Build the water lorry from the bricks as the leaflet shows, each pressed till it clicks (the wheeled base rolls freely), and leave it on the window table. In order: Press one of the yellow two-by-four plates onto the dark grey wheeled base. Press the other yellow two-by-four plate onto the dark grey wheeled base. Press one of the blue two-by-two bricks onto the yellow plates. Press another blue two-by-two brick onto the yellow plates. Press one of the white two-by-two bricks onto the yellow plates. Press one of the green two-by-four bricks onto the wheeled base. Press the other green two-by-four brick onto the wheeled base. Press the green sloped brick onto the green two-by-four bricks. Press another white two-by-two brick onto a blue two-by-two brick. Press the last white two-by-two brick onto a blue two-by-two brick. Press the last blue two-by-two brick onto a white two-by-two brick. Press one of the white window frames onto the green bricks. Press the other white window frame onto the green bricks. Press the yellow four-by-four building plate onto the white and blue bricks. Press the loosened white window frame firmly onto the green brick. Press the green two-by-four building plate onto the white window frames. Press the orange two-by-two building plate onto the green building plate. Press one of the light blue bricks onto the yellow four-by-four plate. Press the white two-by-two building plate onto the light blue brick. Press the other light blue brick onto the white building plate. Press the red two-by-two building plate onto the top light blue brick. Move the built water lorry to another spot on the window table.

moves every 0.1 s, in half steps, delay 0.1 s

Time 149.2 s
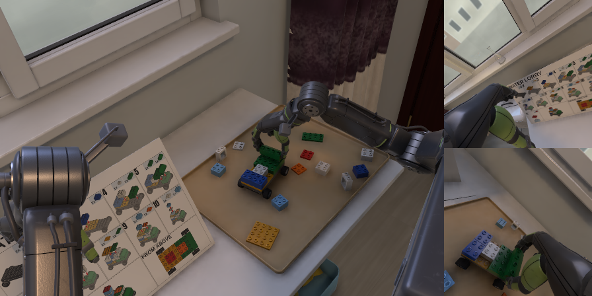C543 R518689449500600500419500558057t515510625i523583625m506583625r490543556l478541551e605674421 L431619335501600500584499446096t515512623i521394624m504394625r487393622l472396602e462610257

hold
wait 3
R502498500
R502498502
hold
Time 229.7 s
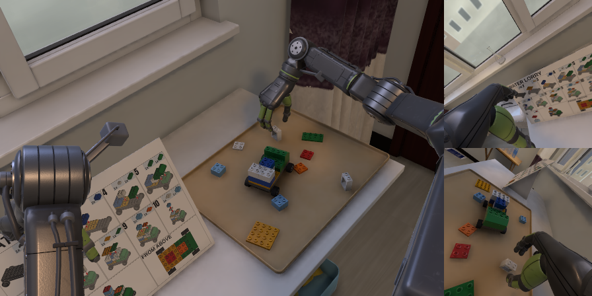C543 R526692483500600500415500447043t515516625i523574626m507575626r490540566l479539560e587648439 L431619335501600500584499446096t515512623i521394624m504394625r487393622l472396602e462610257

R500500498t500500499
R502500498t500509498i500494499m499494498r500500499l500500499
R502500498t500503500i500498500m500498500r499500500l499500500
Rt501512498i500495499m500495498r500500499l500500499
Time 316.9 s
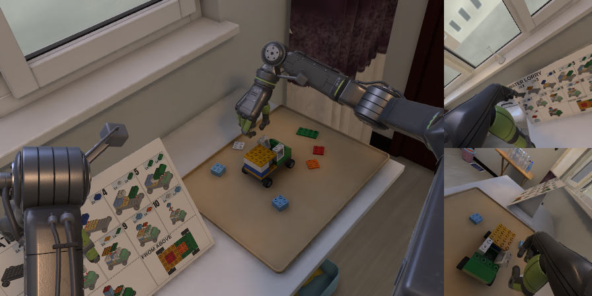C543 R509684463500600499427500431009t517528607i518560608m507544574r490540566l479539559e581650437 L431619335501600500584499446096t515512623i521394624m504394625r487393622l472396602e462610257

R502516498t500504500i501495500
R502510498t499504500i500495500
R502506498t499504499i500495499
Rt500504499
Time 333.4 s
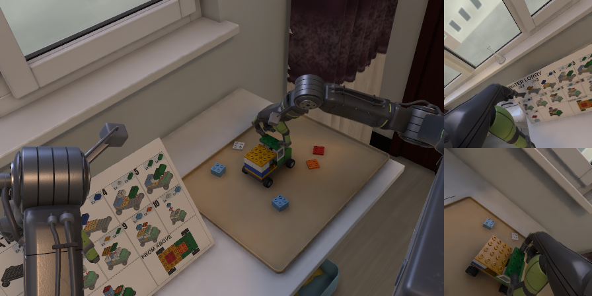C543 R519684453501600499430502572031t515515609i516576608m506545563r489543556l478542551e607662432 L431619335501600500584500446096t515512623i521394624m504394625r487393622l472396602e462610257

R502500500500502500500
R504500500500504500500
R502502498
R502504498500498500500
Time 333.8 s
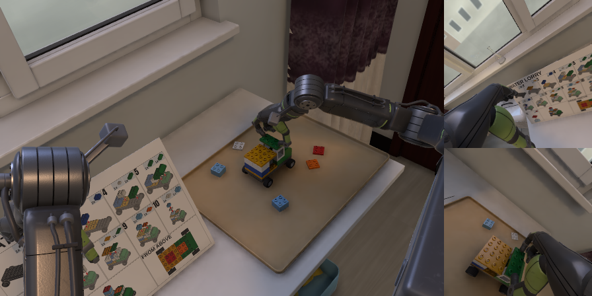C543 R519684454501600499431502572031t515515609i516576608m506545563r489543556l478542551e607662432 L431619335501600500584499446096t515512623i521394624m504394625r487393622l472396602e462611257

hold
R502506500
hold
hold
R502514500
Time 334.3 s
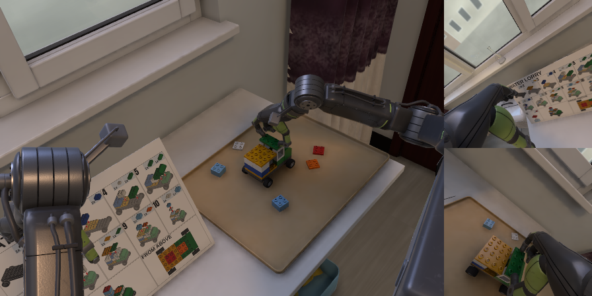C543 R519684453501600499430501572031t515515608i516576608m506545563r489543556l478542551e607662431 L431619334501600500584500446096t515512623i521394624m504394625r487393622l472396602e462611257

R502520500498500498500
R502526498498500496500t502513497i502489497
R502532500498500496500
R502532500495500494500
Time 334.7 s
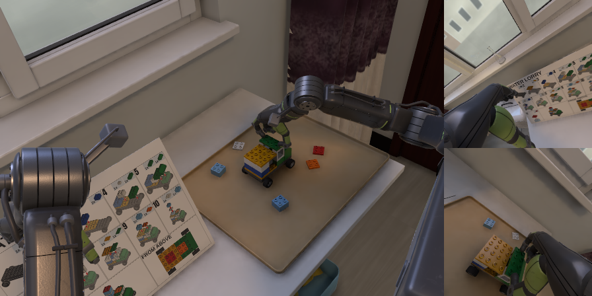C543 R519685453501600498430502572031t515515608i516576607m506545563r489543556l478542551e607663431 L431619334501600500584500446096t515512623i521394624m504394625r487393622l472396602e462611258

R502530502493500493500
R502530502500500498500
R504526500507500505500
R502514502
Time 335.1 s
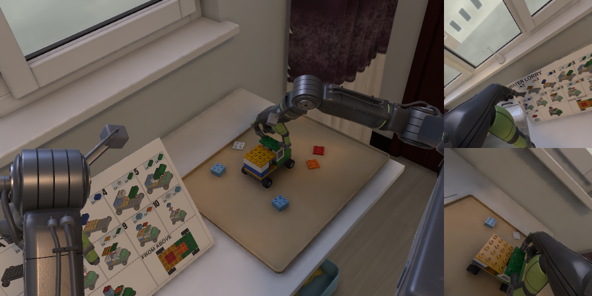C543 R519685453502600497430503572031t516514607i517576606m506545563r489543556l478542551e607663431 L431619334501600501584500446096t515512623i521394624m504394625r487393622l472396602e462611258

R502504504
R500502504498500498500
R500502502
hold
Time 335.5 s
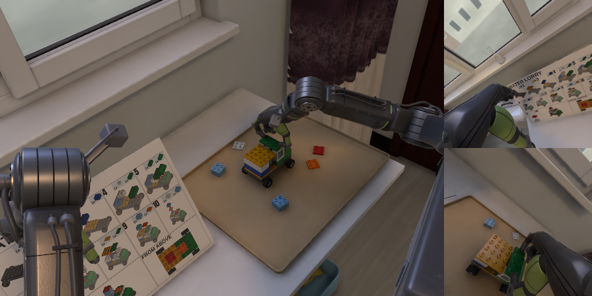C543 R519685453501600499430502571031t516515608i516576608m506545563r489543556l478542551e608663431 L431619335501600500584499446096t515512623i521394624m504394625r487393622l472396602e462611258

hold
hold
hold
R502500500t500509499i501490498
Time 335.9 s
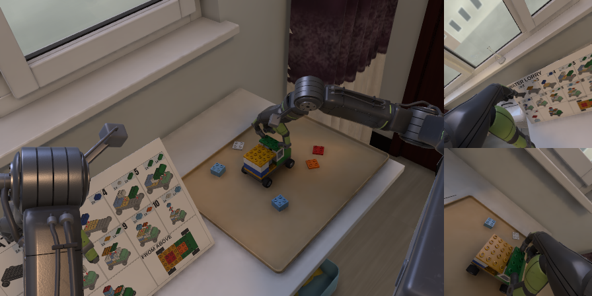C543 R519685453501600498430502571031t516515608i516576608m506545563r489543556l478542551e608663431 L431619335501600500584499446096t515512623i521394624m504394625r487393622l472396602e462611258

R502498500t500503500i500497500
R502496500t500499501i500501500
R502494500t500497503i500504501
R502490500t499495508i499506505
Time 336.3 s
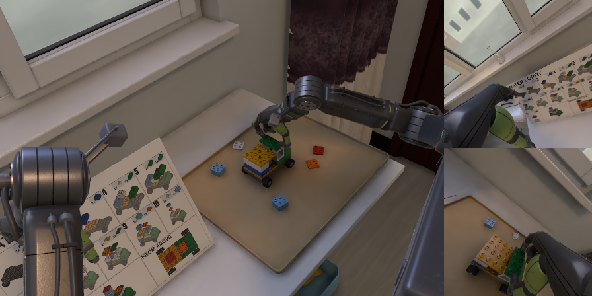C543 R519685453501600498430502572031t515515609i516576608m506545563r489543556l478542551e608663431 L431619335501600500584499446096t515512623i521394624m504394625r487393622l472396602e462611258

R502488500i499507508m500499505r500498504l501498503
R500488498t498496506m500498507r500499504l500499503
R500490498t500496502m500498507r500498507l500499504
Rt501500498m500500506
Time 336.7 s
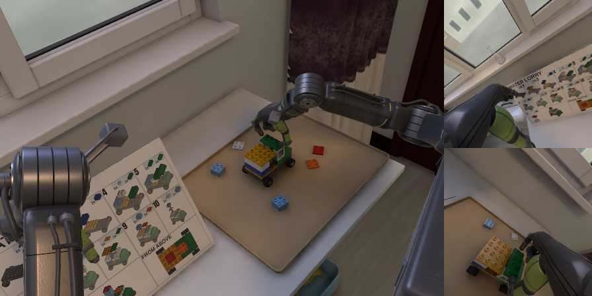C543 R519683453501600498430502572039t514510616i515584615m506544567r490541559l478541553e607662432 L431619335501600500584499446096t515512623i521394624m504394625r487393622l472396602e462611257

Rm500500505r500500504l501498504
Rr500500502
Rr500500502l501499503
R504496498t500503496i500494492r500499502l501500502
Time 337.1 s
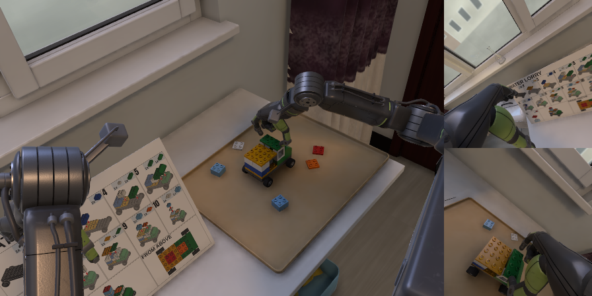C543 R519682453501600498430502572039t515510615i515584616m506543573r490541564l478539558e607662432 L431619335501600500584499446096t515512623i521394624m504394625r487393622l472396602e462610257

R510490497500502500500t501512492i501488492
R522488498500506500500i501489493
R540504498500516500500t502510495i502490498
R556524496502528500500t501508498i501494499
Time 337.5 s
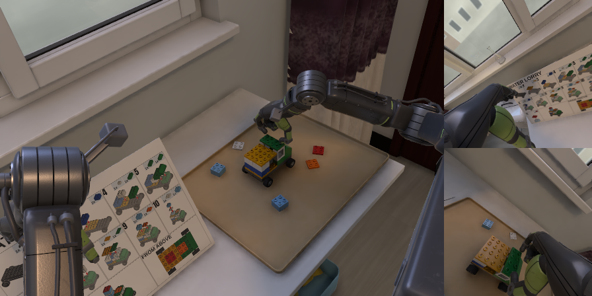C543 R521681453501600498432502573025t516519608i516574608m506543574r490540566l479539559e609661432 L431619335501600500584499446096t515512623i521394624m504394625r487393622l472396602e462610257

R562536495502536500500t501507500i501495500
R560538495500542500500t499498500i500498499
R558540496502544500500t500504498i501491497m500500498r500501498l500500498
R556540494502544500500t501500500i500498500m500500501r500500501l500500501
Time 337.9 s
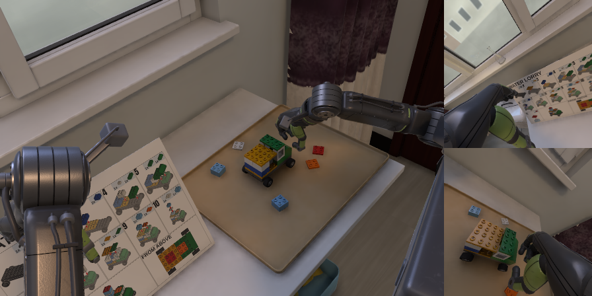C543 R534688453500600499453501588014t517527607i517567608m506543574r490540566l479539559e619663429 L431619335501600500584499446096t515512623i521394624m504394625r487393622l472396602e462611257

R556542494502540500500t501502500m500500501r500500501l500500501
R552542496502534500500t500502499i500499500m500500501r500500501l500500501
R540538496500524498500t500501500i500501500
R524528497500512498500i500501500
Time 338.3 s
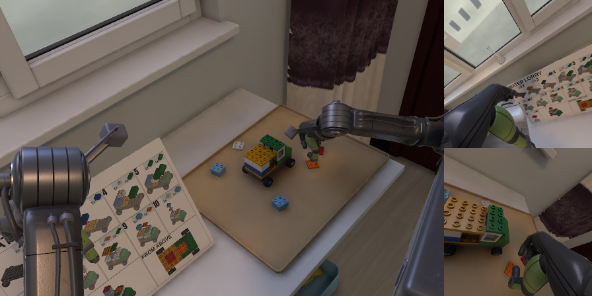C543 R545698452499600500481500598012t517527606i518565607m506543574r490540566l479539560e626667423 L431619335501600500584499446096t515512623i521394624m504394625r487393622l472396602e462611257

R510514499
hold
R502498498500500500500
hold
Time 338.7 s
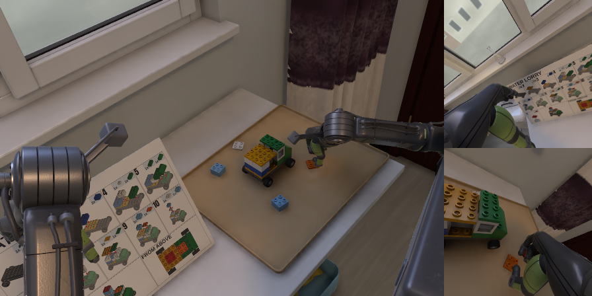C543 R549702452500600500487500599011t517528606i518565607m506543574r490540566l478539560e628668421 L431619335501600500584499446096t515512623i521394624m504394625r487393622l472396602e462611258

R502500498
R500512500
R500526500500502500500
R500528500
R500524498
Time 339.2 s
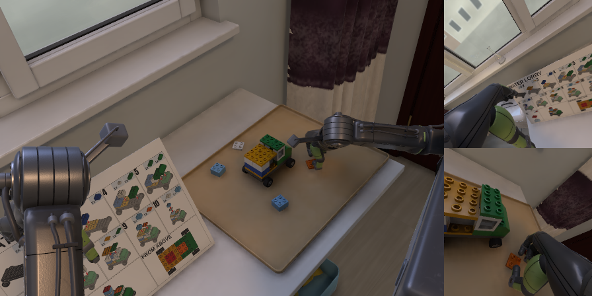C543 R548706452500600500488500599011t517528606i518566607m506543574r490540566l478539560e628669420 L431619335501600500584499446096t515512623i521394624m504394625r487393622l472396602e462611258

R500514498
hold
hold
Ri500501501
Rt500505500i500496501
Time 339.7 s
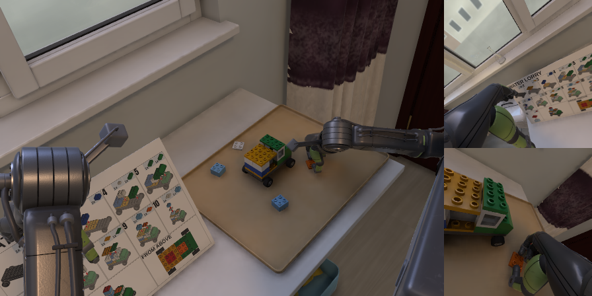C543 R548708452500600500488500599011t517528606i518565607m506543574r490540566l478539560e628670419 L431619335501600500584499446096t515512623i521394624m504394625r487393622l472396602e462611258

hold
Rt500503500
Rt500500499i500499500
Rt501504498i501496498m500500499r500500499l501500499
Rt501507497i501494497m500500497r500500497l501500497
Rt501509497i501493497
Ri501492497m500500497r500500497
R502500498t501508497m500500497r500500497l501500497
